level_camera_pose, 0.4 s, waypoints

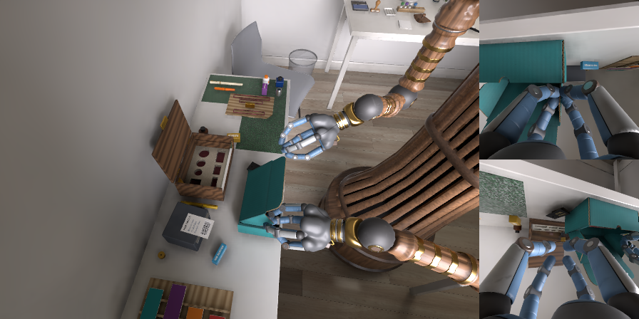R 151 692 529, -85 50 -16, -22 -61 -77, 28, tips 0 -24 179, 24 0 179, 0 24 179, -24 0 179. L 79 733 270, -87 42 26, 8 64 -76, 4, tips 0 13 173, 8 -1 176, -2 -11 176, -13 2 177. Base. Camera 831, -2 82 57, 100 2 0
R538673382415550484478439423028t500500500i500500500m500500500r500500500 L520683317413542526508564424004t500500500i500500500m500500500r500500500 B500500500

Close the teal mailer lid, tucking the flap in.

R531667389437575483468454417028i501500500 L520683317413543526508564423000t502495496i481503487m503519487r515487491
